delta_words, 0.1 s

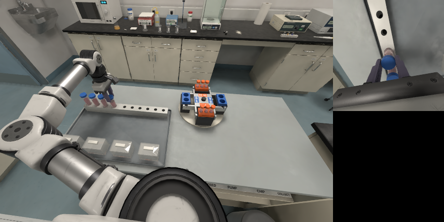R -310 490 509, 1 100 1, -11 1 -99, 33. Base. Head 6 50. Camera 611, 0 77 64, 100 0 0

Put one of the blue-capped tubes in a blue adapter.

R up 28 close 33 B500500500
